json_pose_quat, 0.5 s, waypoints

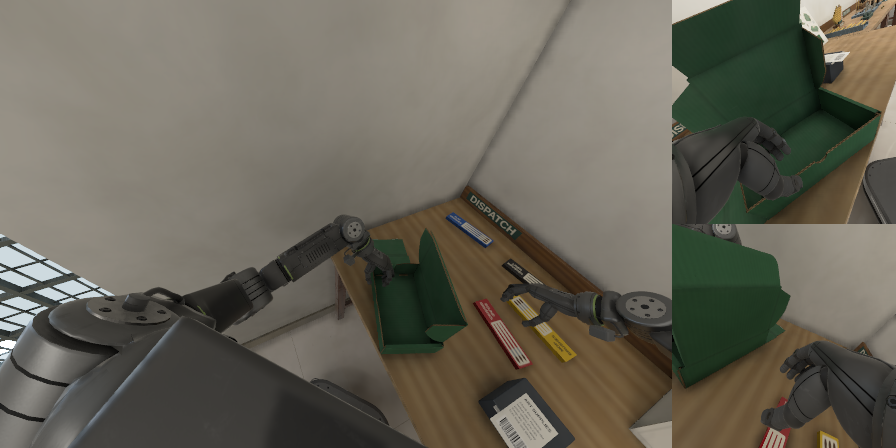R 483 -299 171, -22 26 -94, 75 66 0, 50, tips 13 8 105, 18 71 105, 3 71 105, -10 71 102, -23 73 92. L 452 38 108, -30 -10 -95, -32 95 0, 30, tips 13 -18 105, 18 -61 106, 4 -61 105, -11 -61 103, -23 -63 92. Base. Head 24 49. Camera 125 29 731, 59 26 -76, 40 -92 0
{"right": {"position": [0.483, -0.299, 0.171], "rotation": [0.157, -0.403, -0.899, -0.072], "gripper": 0.050, "thumb": [0.013, 0.008, 0.105], "index": [0.018, 0.071, 0.105], "middle": [0.003, 0.071, 0.105], "ring": [-0.010, 0.071, 0.102], "little": [-0.023, 0.073, 0.092]}, "left": {"position": [0.452, 0.038, 0.108], "rotation": [0.157, 0.161, -0.974, 0.024], "gripper": 0.030, "thumb": [0.013, -0.018, 0.105], "index": [0.018, -0.061, 0.106], "middle": [0.004, -0.061, 0.105], "ring": [-0.011, -0.061, 0.103], "little": [-0.023, -0.063, 0.092]}, "base": [0.000, 0.000, 0.000], "head": [0.411, 0.864]}

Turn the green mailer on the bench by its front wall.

{"right": {"index": [0.017, 0.071, 0.105], "middle": [0.003, 0.071, 0.106]}, "left": {"position": [0.442, 0.035, 0.058], "rotation": [0.157, 0.161, -0.974, 0.025]}}
